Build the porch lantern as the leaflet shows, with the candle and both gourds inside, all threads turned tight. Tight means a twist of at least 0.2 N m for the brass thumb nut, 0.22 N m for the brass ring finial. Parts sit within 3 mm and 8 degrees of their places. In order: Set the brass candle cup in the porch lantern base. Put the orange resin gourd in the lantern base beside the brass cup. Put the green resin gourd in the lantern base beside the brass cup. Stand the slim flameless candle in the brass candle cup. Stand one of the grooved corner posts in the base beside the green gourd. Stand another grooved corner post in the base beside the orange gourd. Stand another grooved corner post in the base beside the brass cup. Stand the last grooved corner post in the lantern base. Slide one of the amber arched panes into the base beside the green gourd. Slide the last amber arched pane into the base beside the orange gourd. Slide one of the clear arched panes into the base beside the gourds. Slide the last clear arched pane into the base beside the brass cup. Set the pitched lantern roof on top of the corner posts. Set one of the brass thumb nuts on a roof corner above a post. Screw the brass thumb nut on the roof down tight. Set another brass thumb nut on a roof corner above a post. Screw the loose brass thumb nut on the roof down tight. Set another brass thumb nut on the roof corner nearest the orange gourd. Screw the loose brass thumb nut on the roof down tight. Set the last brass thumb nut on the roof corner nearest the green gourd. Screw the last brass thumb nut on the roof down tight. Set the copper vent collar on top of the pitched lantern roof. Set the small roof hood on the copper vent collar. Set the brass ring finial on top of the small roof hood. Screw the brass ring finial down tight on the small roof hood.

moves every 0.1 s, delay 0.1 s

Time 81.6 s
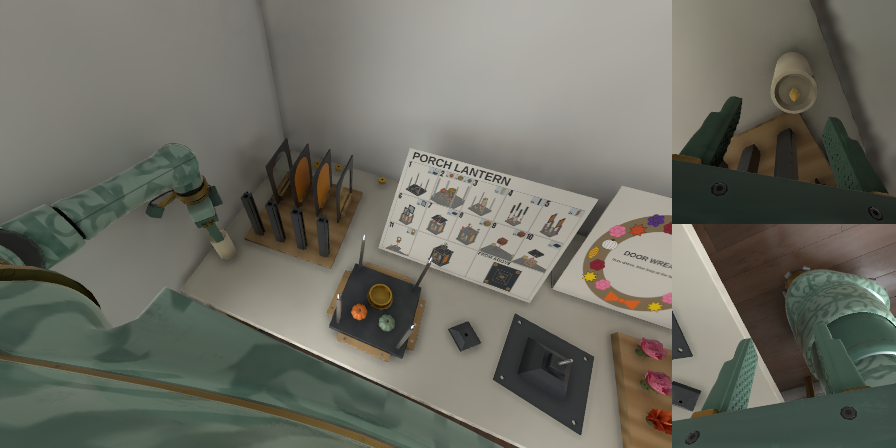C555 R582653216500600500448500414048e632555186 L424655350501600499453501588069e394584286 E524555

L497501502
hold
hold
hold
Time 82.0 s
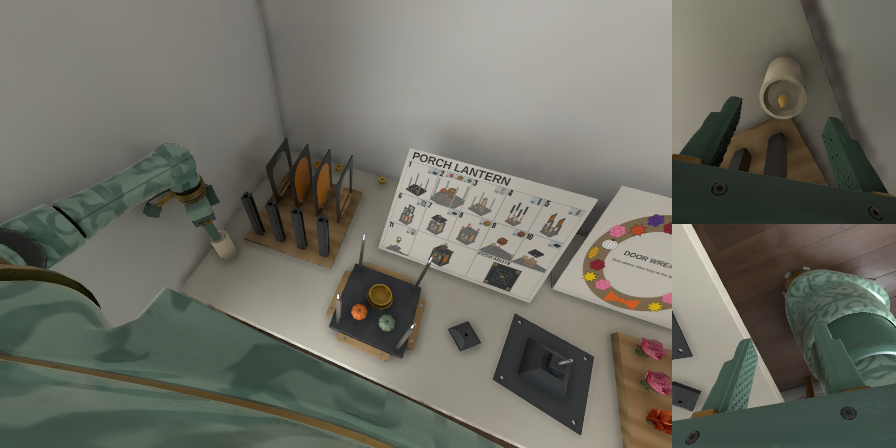C555 R582653216500600500448500414048e632555186 L423656351500600499452501588069e394584287 E524555

L500505499
L500511499
L501518499
L501522500
L501525500
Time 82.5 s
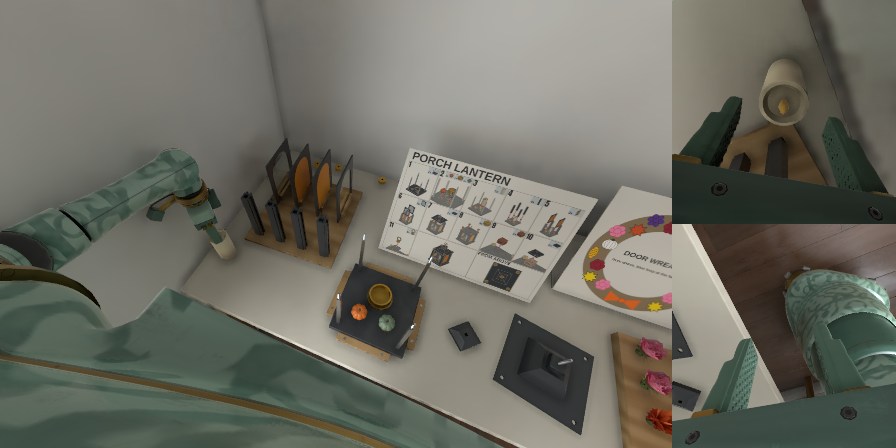C555 R582653216500600500448500414048e632555186 L423660351500600499452501588069e396586286 E524555

L500524500501500500500
L500520499
L500514499
L500507500
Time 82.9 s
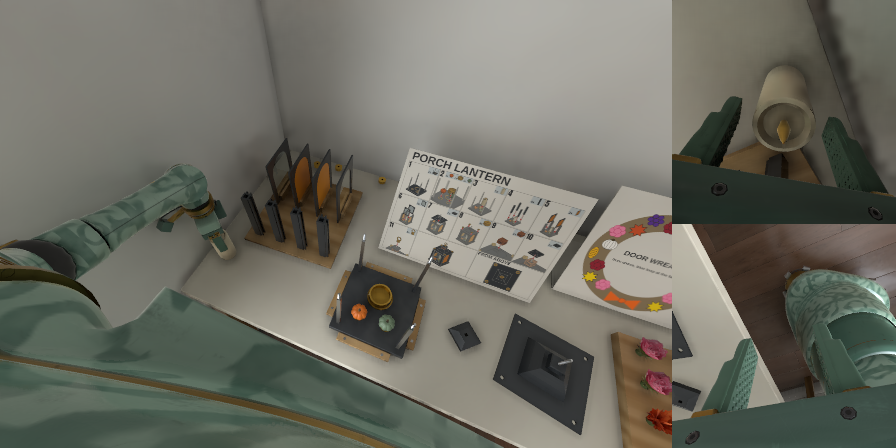C555 R582653216500600500448500414048e632555186 L423670351500600499452501588069e401591286 E524555

hold
hold
L500500500500500500466
hold
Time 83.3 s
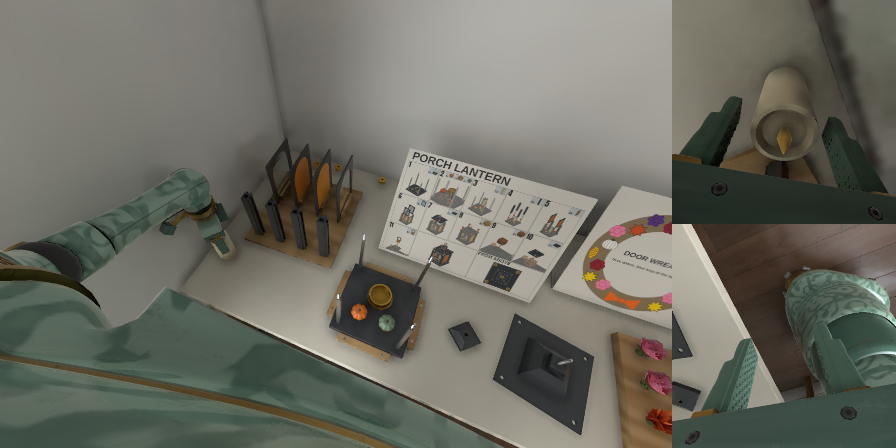C555 R582653216500600500448500414048e632555186 L423672351500600500452500588069e402592286 E524555

hold
hold
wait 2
Le502504496
Le506509493
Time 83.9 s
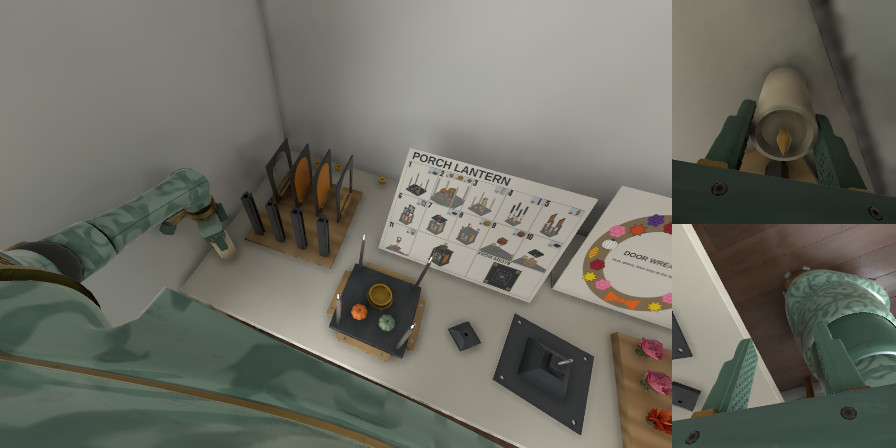C555 R582653216500600500448500414048e632555186 L423672351500600500452500588047e402592287 E524555

Le509512492
hold
hold
hold
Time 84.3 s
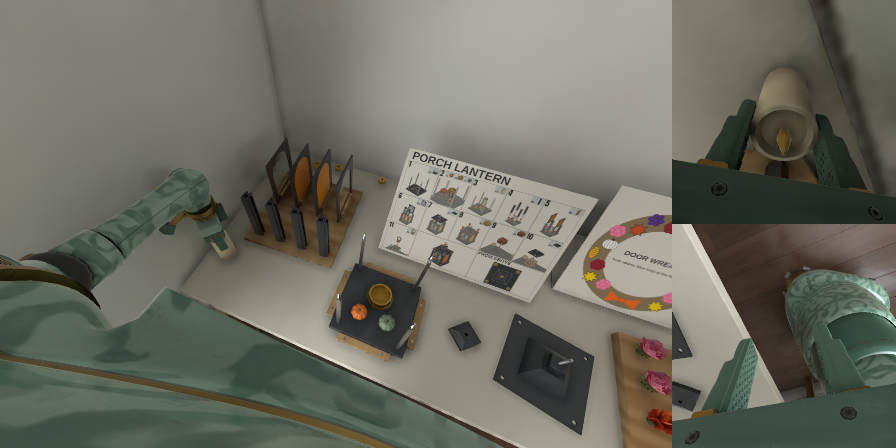C555 R582653216500600500448500414048e632555186 L423672351500600500452500588047e404595284 E524555

L500493500
L500484500e494496497
L501471499e489492497
L504462498e486488498
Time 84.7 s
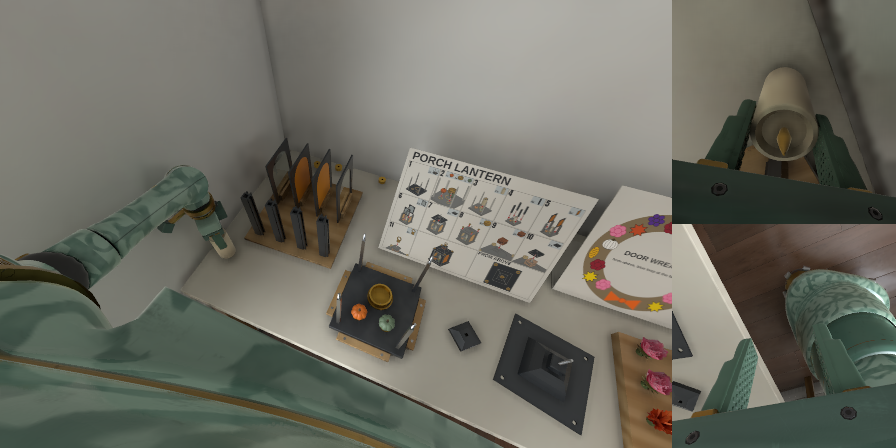C555 R582653216500600500448500414048e632555186 L423669351500600500452500588047e403594284 E524555

L513461496
L524468493
L538480488
L549488485
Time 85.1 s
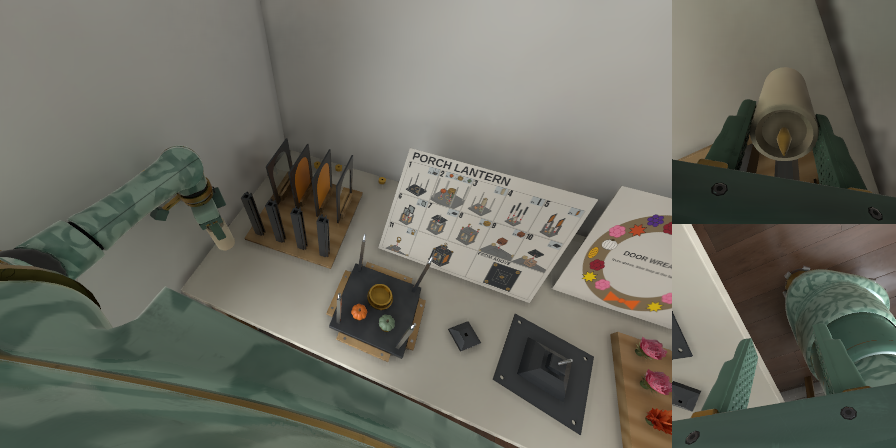C555 R582653216500600500448500414048e632555187 L427656350500600500452500588047e398590283 E524555

L554494483
L554496482e522516504
L555496482e526517504
L555495482e528516506
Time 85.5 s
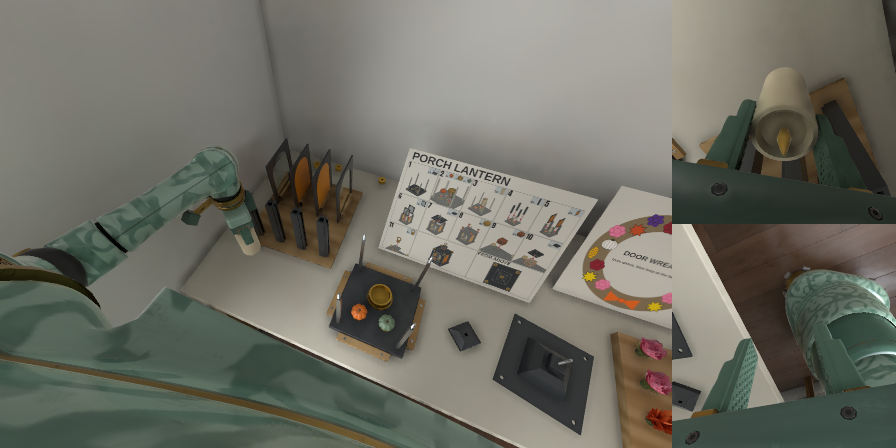C555 R582653216500600500448500414048e632555187 L446652343499600500452500588047e404595285 E524555

L554495483e530514507
L555496482
L554496482
L554496482
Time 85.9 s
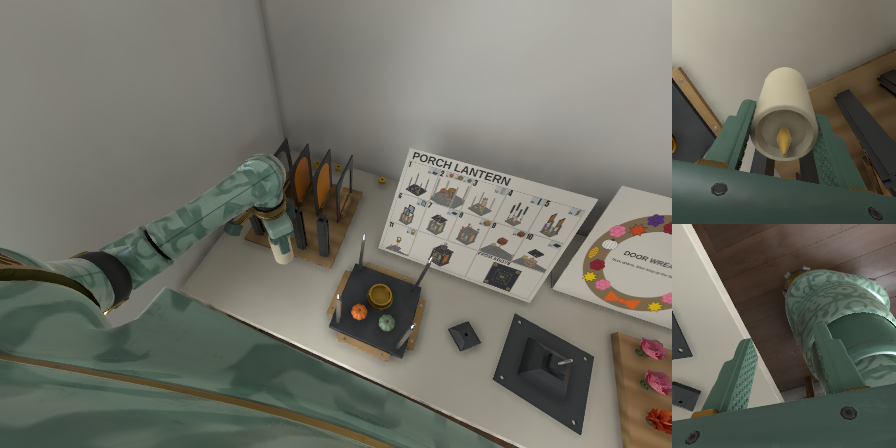C555 R582653216500600500448500414048e632555186 L472650335500600500452499588047e417601288 E524555

L554496482e540511504
L554496482e542510502
L554496482500500499500e543508502
L554496482e544505502
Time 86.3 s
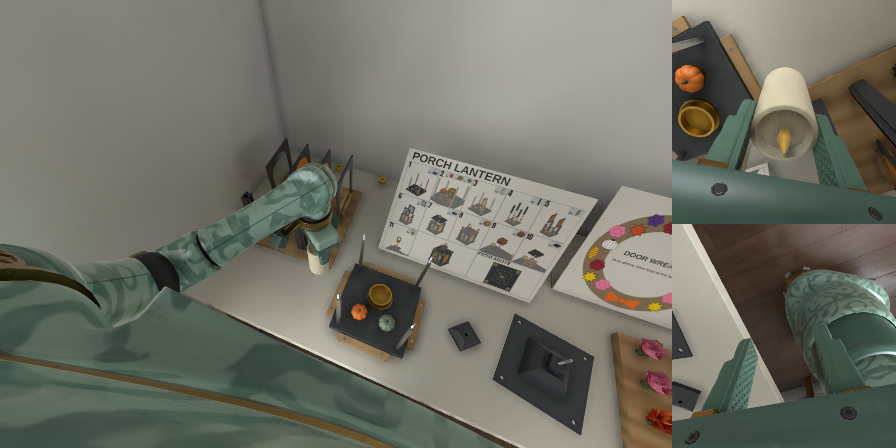C555 R582653216500600500448500414048e632555186 L492649328500600500452500588047e433605290 E524555

L554496482e545502500
L552496483e545500499
L548501484
L542508486
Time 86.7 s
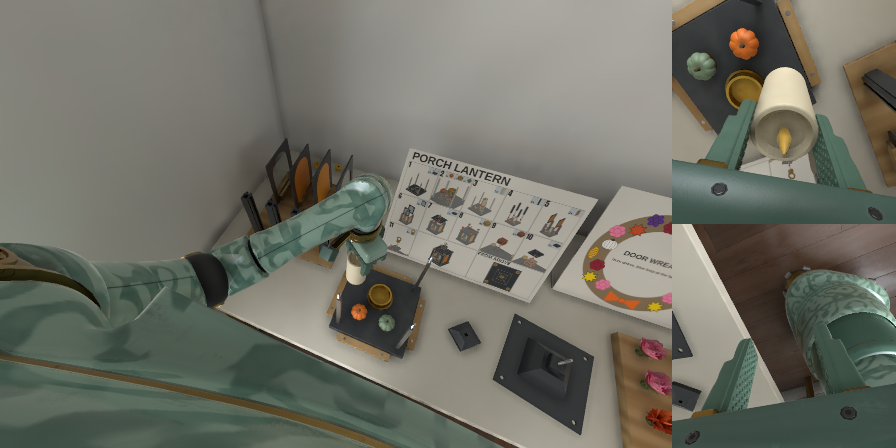C555 R582653216500600500448500414048e632555186 L514648321500600500452500588047e452606290 E524555

L529518490
L517527494
L506527497
L501521499
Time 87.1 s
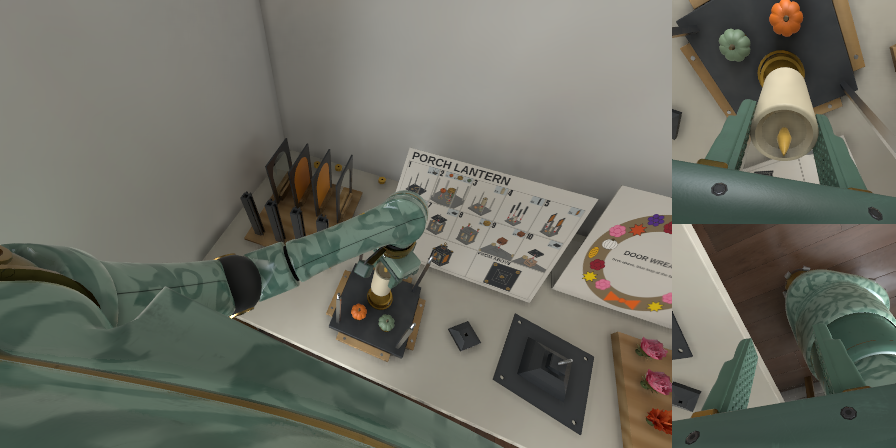C555 R582653216500600500448500414048e632555186 L530654316500600500452500588047e463605288 E524555

L499511500
hold
hold
L499500500
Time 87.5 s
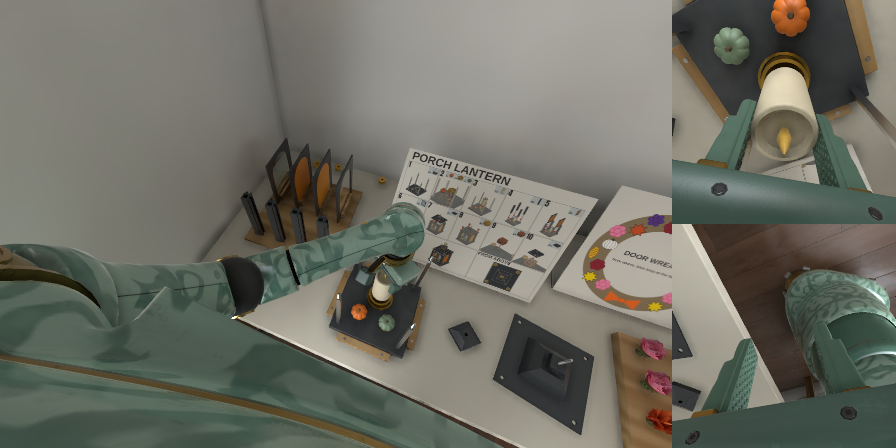C555 R582653216500600500448500414048e632555186 L531660316500600500452500588047e463606288 E524555

L499502500
L499504500
L499505500
L500505500
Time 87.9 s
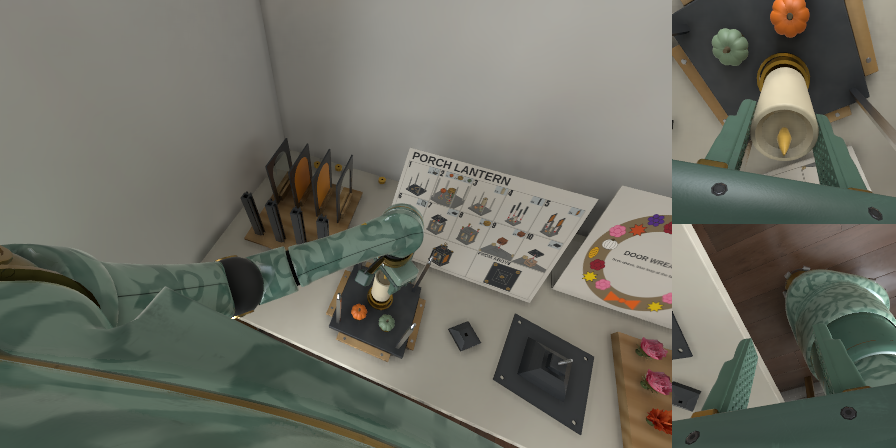C555 R582653216500600500448500414048e632555186 L530661316500600500452500588047e463606288 E524555

L500505499
L500505499
L500506499
L500505500
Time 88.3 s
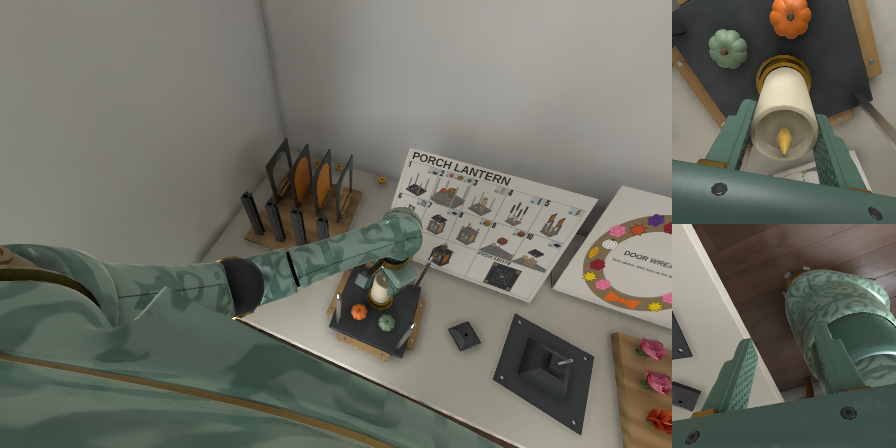C555 R582653216500600500448500414048e632555186 L530664316500600500452500588047e463606288 E524555

L500505500
L500505500
L499505500
L500505500
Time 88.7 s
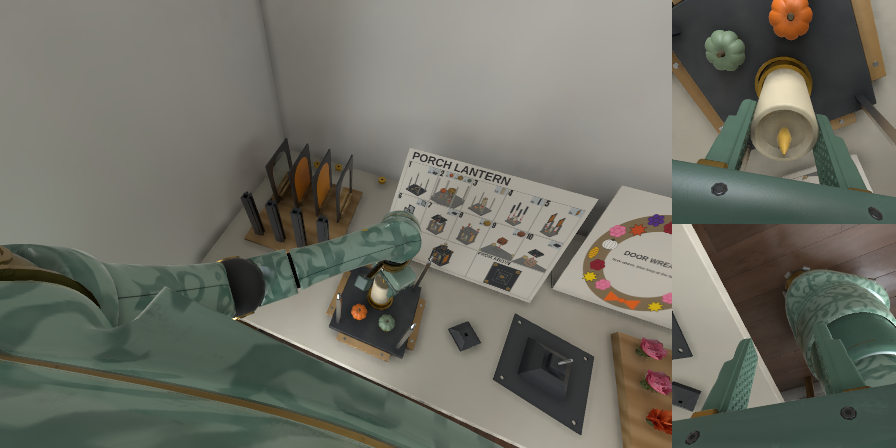C555 R582653216500600500448500414048e632555186 L530666316500600500452500588047e463606287 E524555

L499505500
L500503500
L500502500500500500500
L500500500
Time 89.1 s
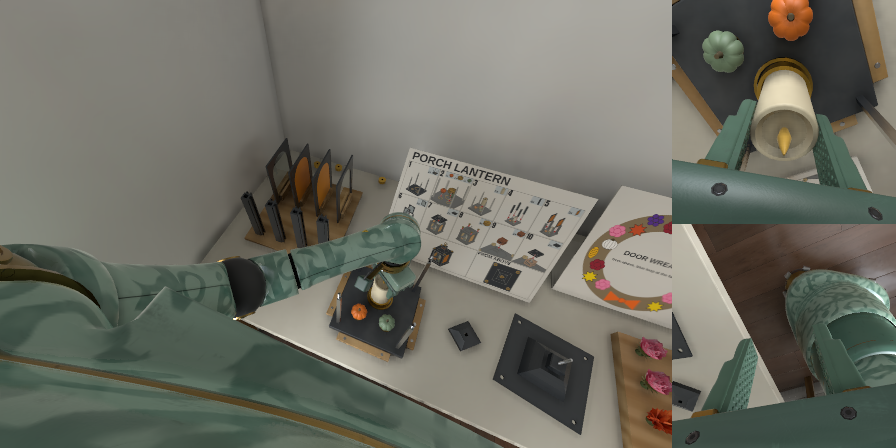C555 R582653216500600500448500414048e632555187 L530668316500600500452500588047e464606288 E524555

hold
hold
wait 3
L499500500500500500513
hold
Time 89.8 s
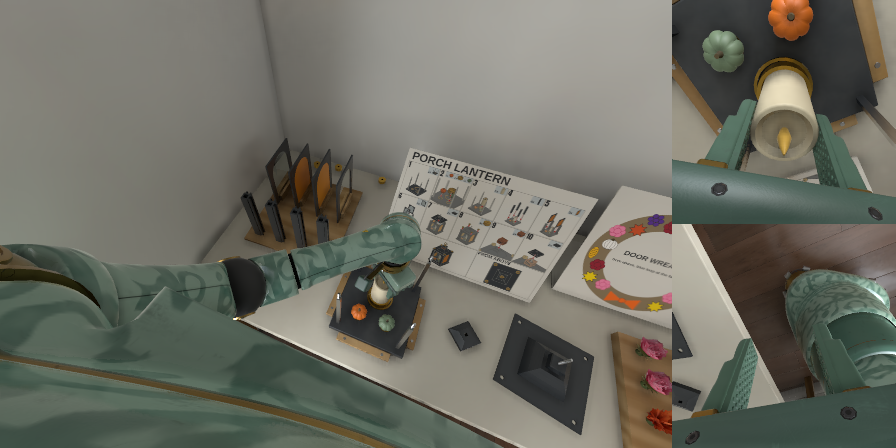C555 R582653216500600500448500414048e632555186 L530667316500600500452500588047e464606287 E524555

hold
hold
L500497500
L500491500
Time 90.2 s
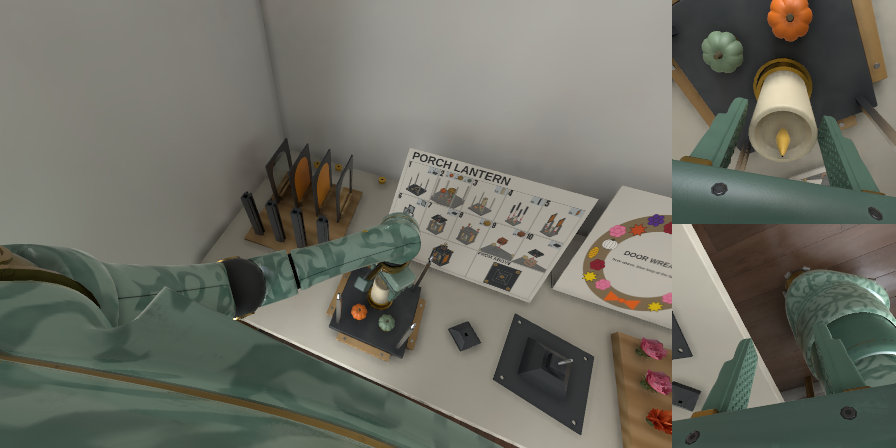C555 R582653216500600500448500414048e632555186 L530668316500600500452500588060e464606287 E524555

L500482500
L500470500
L498458501499501500494
L492452505499502500500
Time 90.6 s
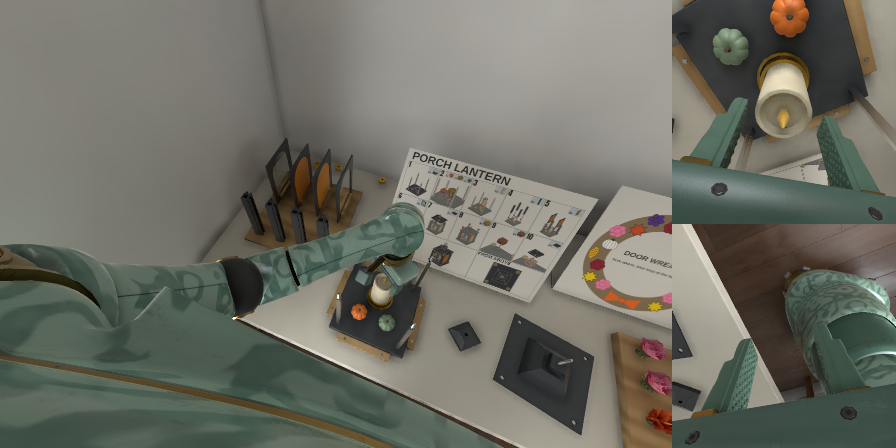C555 R582653216500600500448500414048e632555186 L530658316500600501452500588060e463606288 E524555

L485450509500504501495
L480455512500506501500e489493517
L477463514500507501500e480486529
L478477514499506501500e476483530
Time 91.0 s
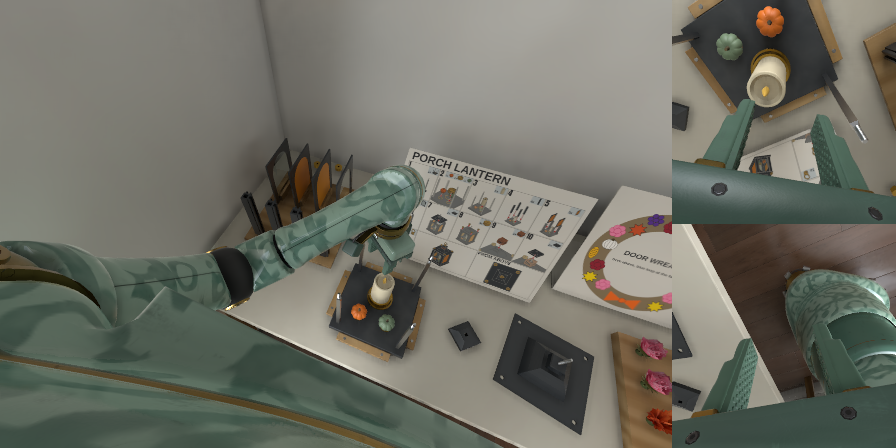C555 R582653216500600500448500414048e632555186 L525640319501600501457500590049e460604291 E524555

L481490512499505501500e478486523
L482497511499505500500
L479500512500507500500
L470501518500509500500
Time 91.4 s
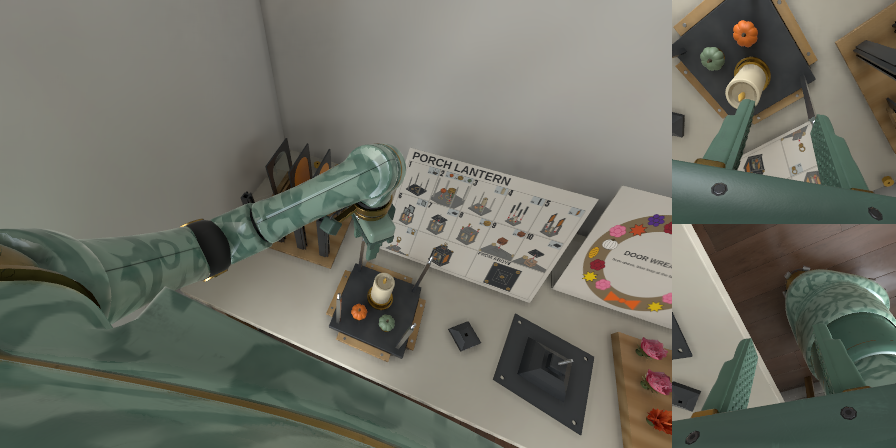C555 R582653216500600500448500414048e632555186 L516634325500600500465500594049e451599300 E524555

L461502523500511500500e471499500
L455503527500513500500e468498498
L452504528500514500500e468497497
L451504529500514500500e469496498
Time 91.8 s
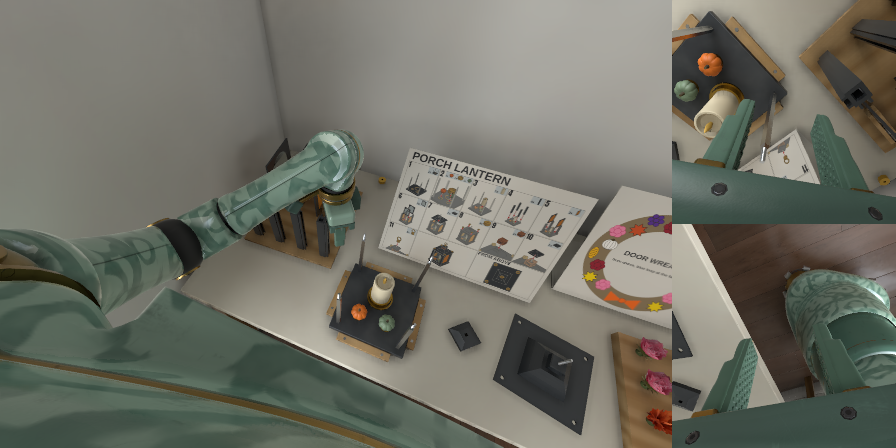C555 R582653216500600500448500414048e632555186 L500635334500600500482500598049e439599301 E524555

L452504529500514500500e472495498
L452503530501514500500e474494498
L452503530501514500500e477493498
L451504529501514501500e479493498
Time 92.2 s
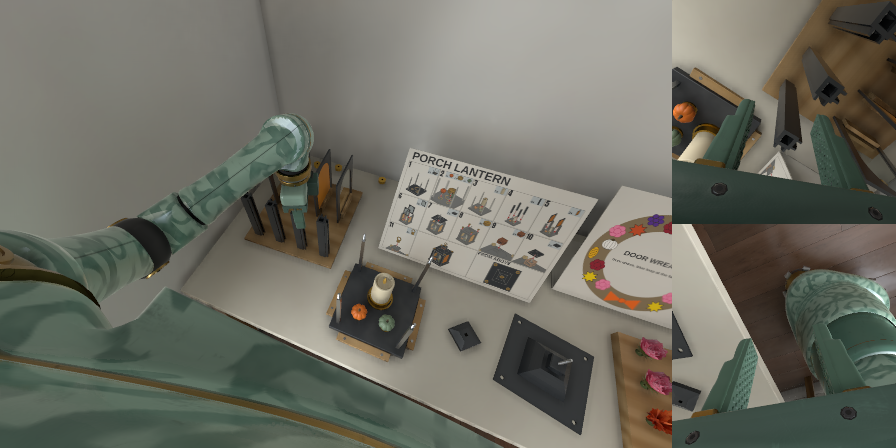C555 R582653216500600500448500414048e632555186 L480637347501600500502500600049e427597300 E524555

L451503529501514501500e481492500
L452503529501514500500e483492501
L453504529500514500500e486492502
L457503526500513500500e490491504
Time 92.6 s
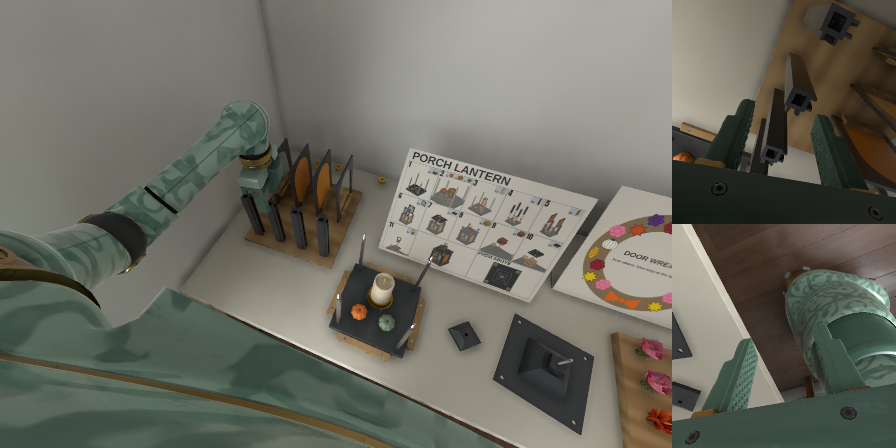C555 R582653216500600500448500414048e632555186 L462638358500600500520500598049e419593300 E524555

L462502523501511500500e492492504
L473501516501508500500
L483501510501505501500
hold
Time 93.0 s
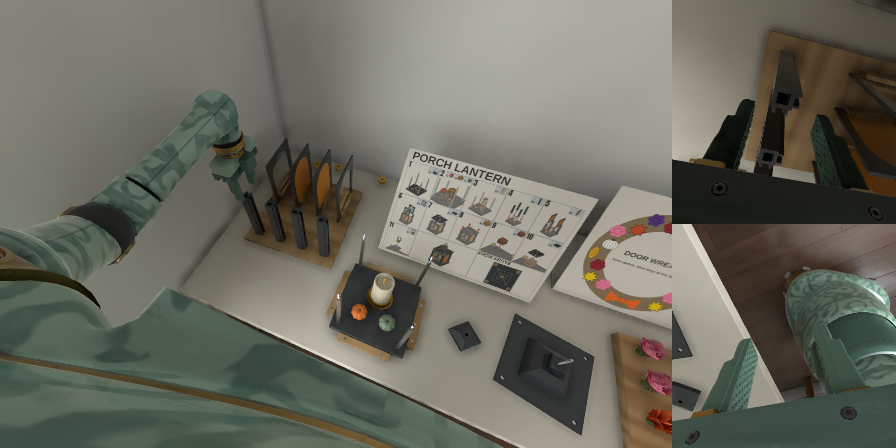C555 R582653216500600500448500414048e632555186 L446639367501600499536501593049e416590301 E524555

hold
hold
L500500500
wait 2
L500505499
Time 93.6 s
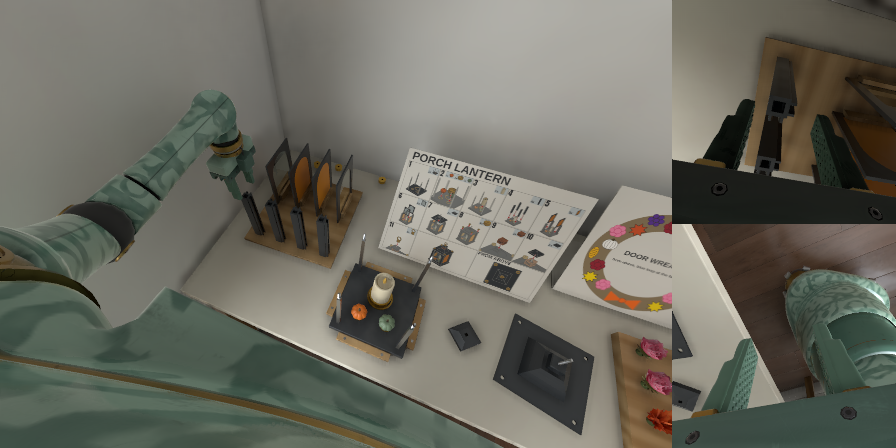C555 R582653216500600500448500414048e632555186 L444639368500600500537500593049e416590302 E524555

L500512499
L500519499
L500523499
L500526499
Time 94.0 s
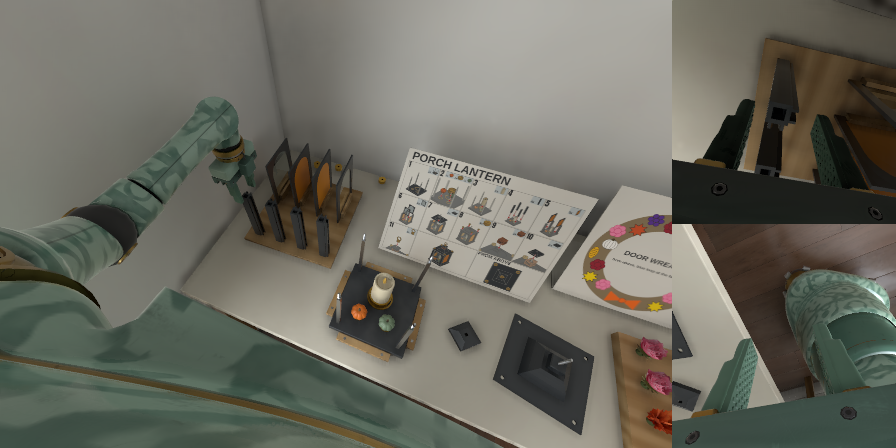C555 R582653216500600500448500414048e632555186 L444642368500600500537500593049e417591301 E524555

L500525499
L500521500
L500515500
L500508500
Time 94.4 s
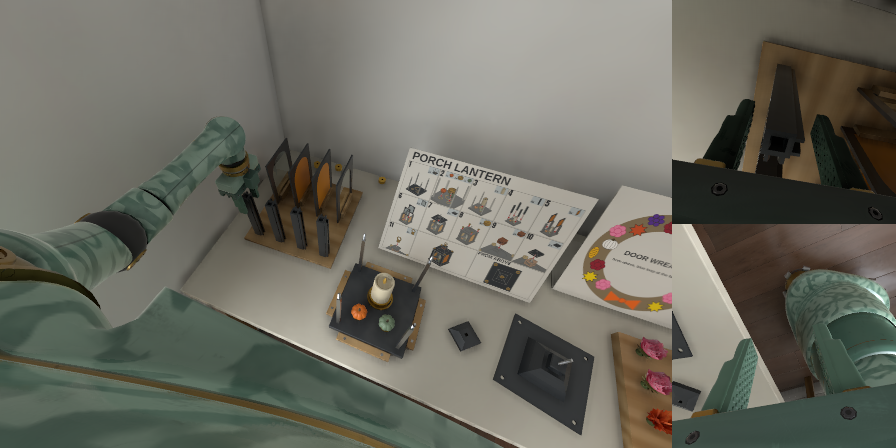C555 R582653216500600500448500414048e632555186 L444653368500600499537501593049e419593300 E524555

hold
hold
L500499499501500499464
hold
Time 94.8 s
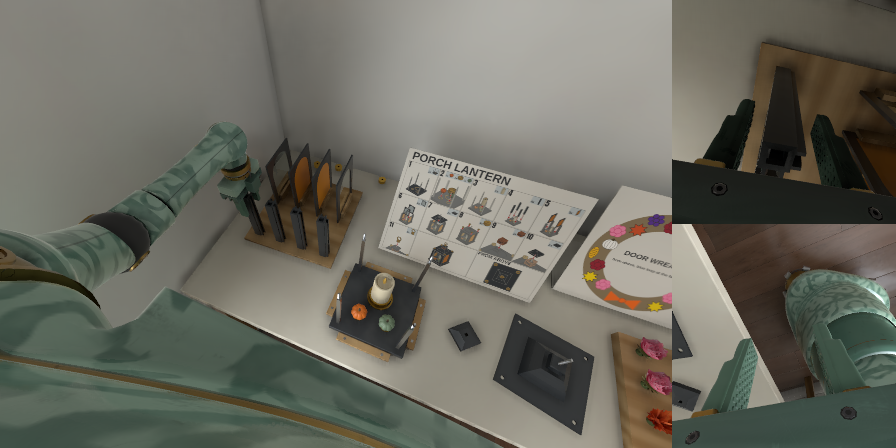C555 R582653216500600500448500414048e632555186 L444656368500600500537500593049e420593300 E524555

hold
hold
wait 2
L500493500
L500484500
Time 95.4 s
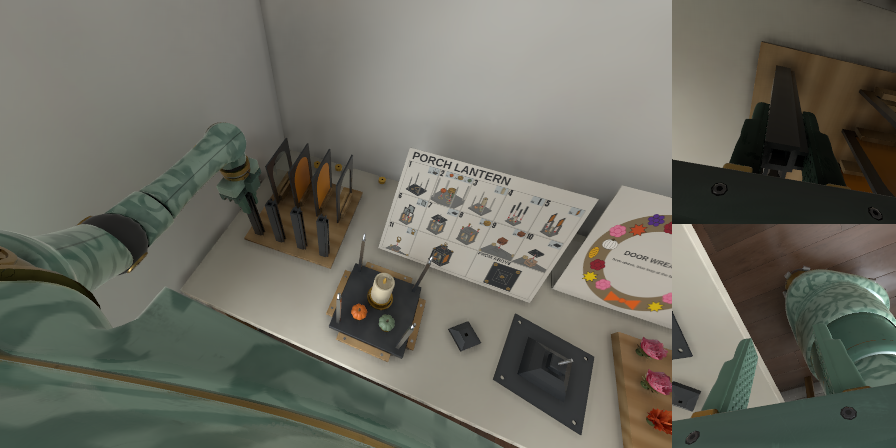C555 R582653216500600500448500414048e632555186 L444656368500600500537499593026e419594300 E524555

L500471501
L500460501499499500500
L500451500e492489507
L500447500
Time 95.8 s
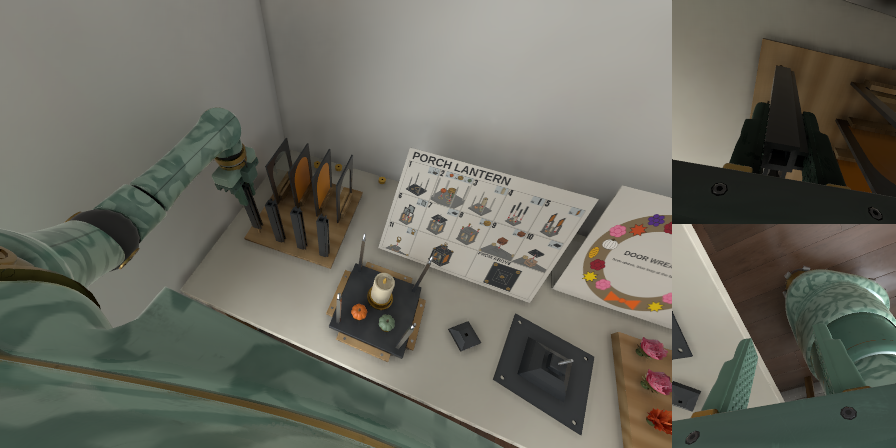C555 R582653216500600500448500414048e632555186 L445645368500600501536499593026e416591301 E524555

L502446499
L504448497499499500500
L506459494499497500500
L507470493499496500500
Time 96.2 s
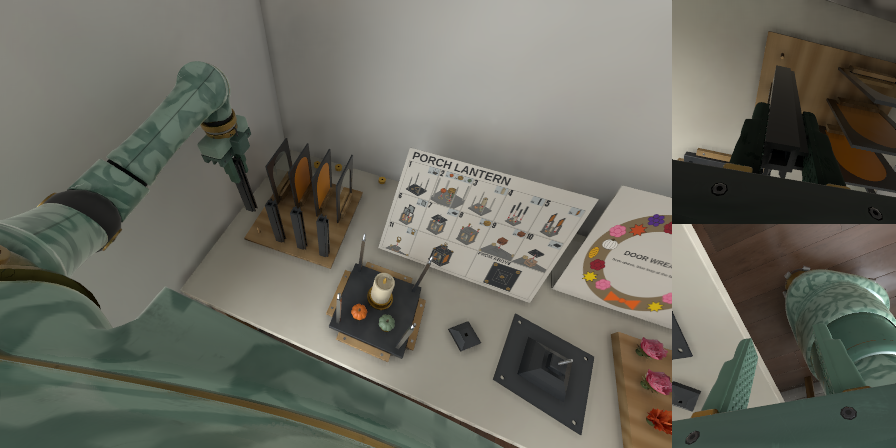C555 R582653216500600500448500414048e632555186 L445624367500600501535499594026e412584304 E524555

L508480492499496500500
L510484491500495500500
L517486486500492500500
L525486478499488500500
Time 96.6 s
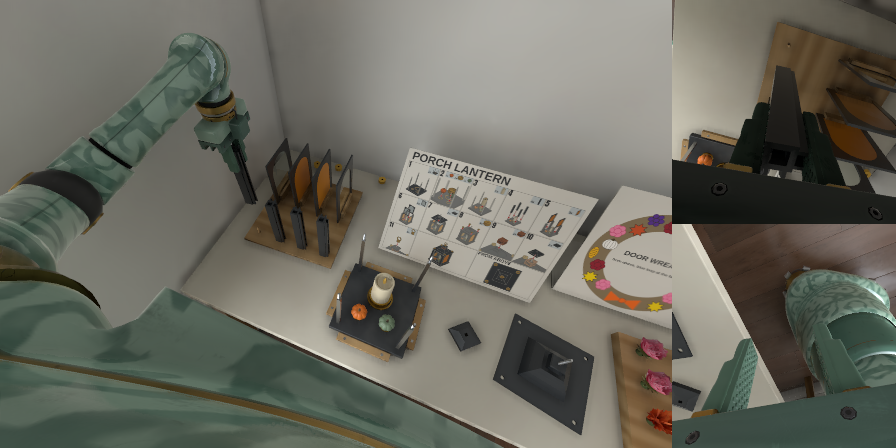C555 R582653216500600500448500414048e632555186 L448615365500600500530500595026e408578307 E524555

L533489471499485499500e499492504
L537491467499483499500e503495505
L539494465499482500500
L540496465499481500500
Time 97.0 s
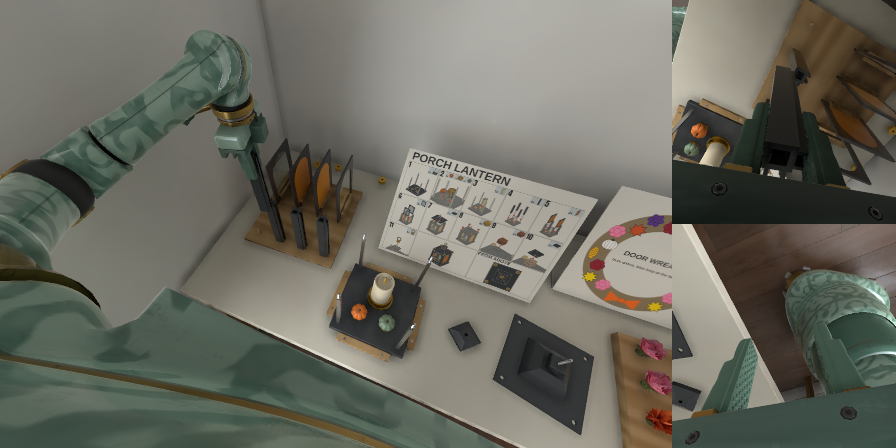C555 R582653216500600500448500414048e632555186 L459610355500600501513499599026e407575309 E524555

L540497465499481500500
L540496465499481499500e518498512
L540496464499481499500e522499513
L541496464499482500500e527498515
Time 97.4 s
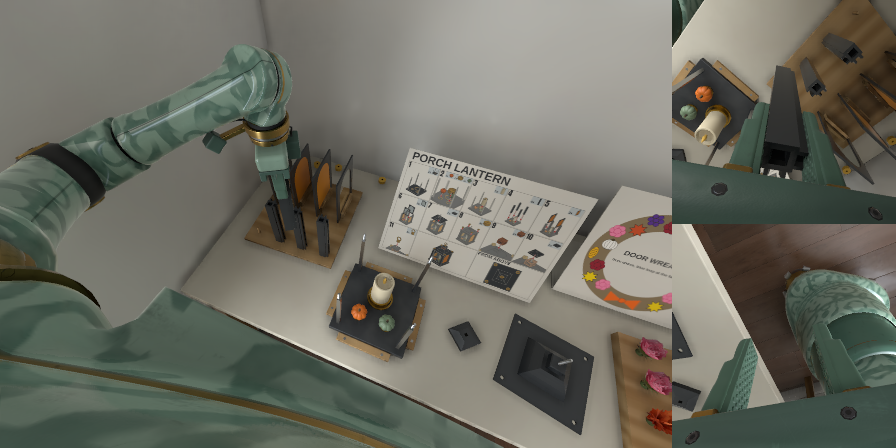C555 R582653216500600500448500414048e632555186 L478608339500600501482499598026e413573313 E524555

L540496464499482500500
L540496465500481500500
L540496465500481500500
L540496465499482499500e539496512
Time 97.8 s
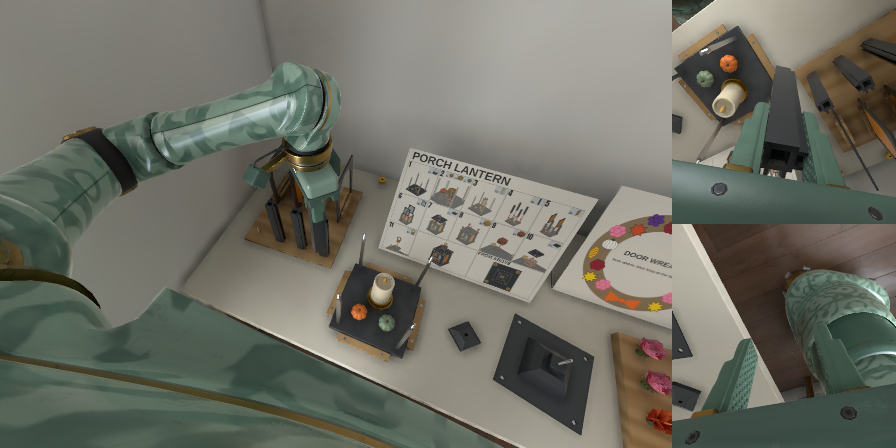C555 R582653216500600500448500414048e632555186 L492607326500600500460500591026e424571320 E524555

L540496465499482499500e542497510
L539497465499481500500e545495508
L539496465500481500500e547492507
L539496465500482500500e546491504
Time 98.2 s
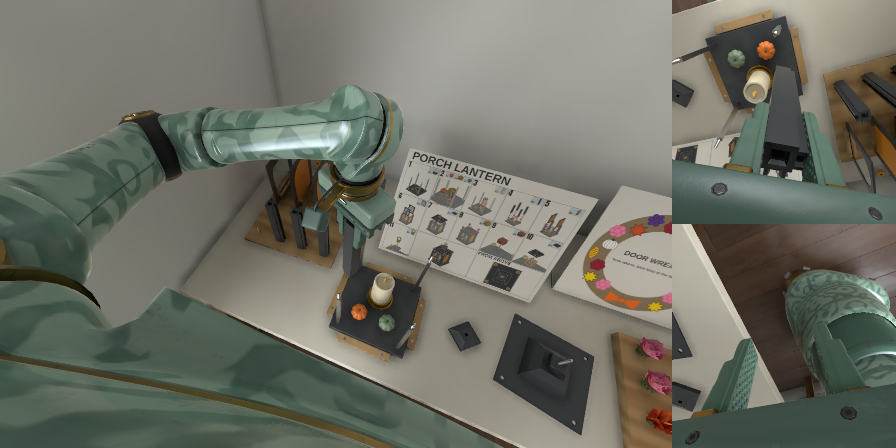C555 R582653216500600500448500414048e632555186 L511606310500600500434500575026e442568324 E524555

L539497465499482499500e548491500
L539497466499481499500e548491496
L536498468500483499500e545493493
L532498471500485499500e540494491
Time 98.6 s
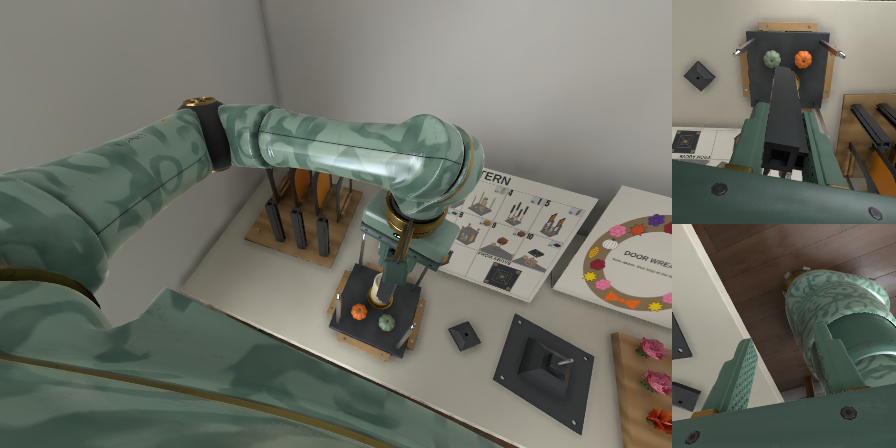C555 R582653216500600500448500414048e632555186 L527605295500600500416500555026e462564324 E524555

L524500478500489499500e529497491
L516500486499492500500e518499493
L507500494e508501496
Le502501499
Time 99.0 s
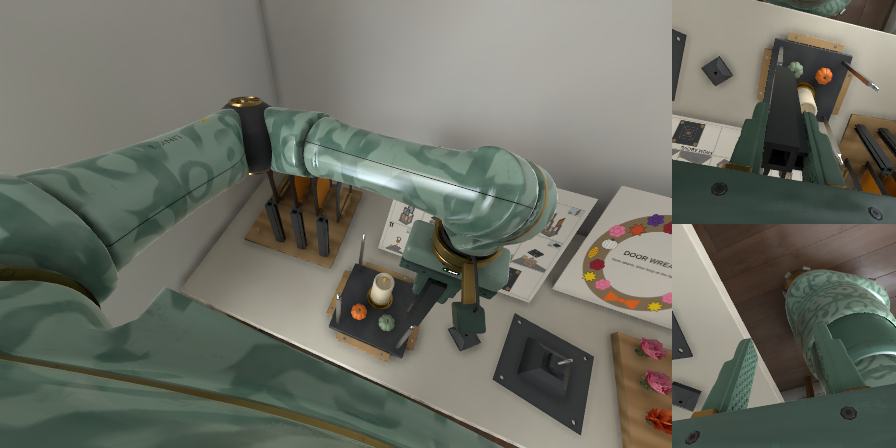C555 R582653216500600500448500414048e632555187 L537606286500600501408500539026e475563321 E524555

L500500500500500499500
hold
hold
hold
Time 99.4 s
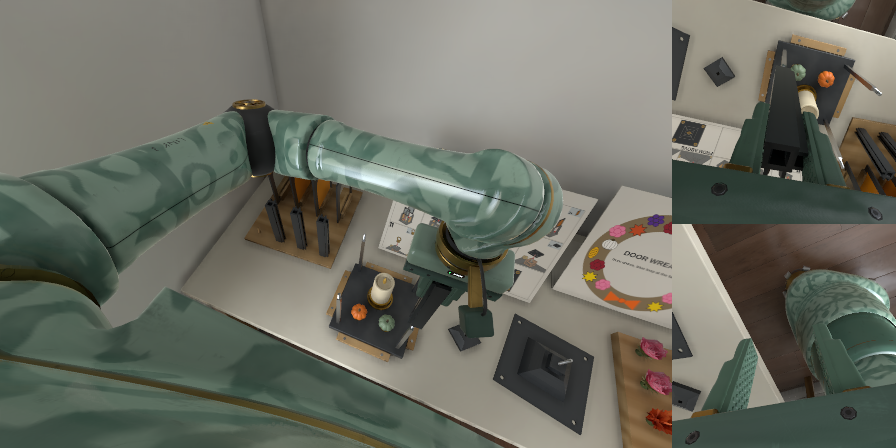C555 R582653216500600500448500414048e632555186 L538606286501600500408501539026e476563321 E524555

L499501500
L499503499501500501500
L499504498502501501500
L500504498
L500505498
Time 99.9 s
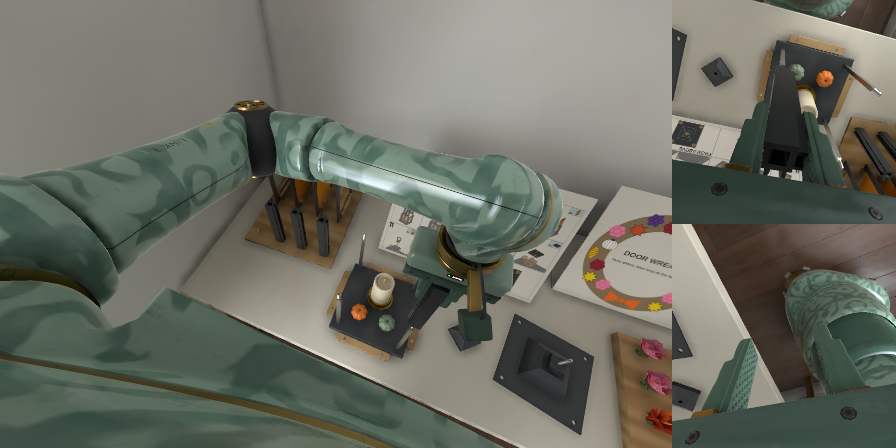C555 R582653216500600500448500414048e632555186 L538607285500600502408499539026e476563320 E524555

L500505499501500500500
L499505500
L499505500
L500506500
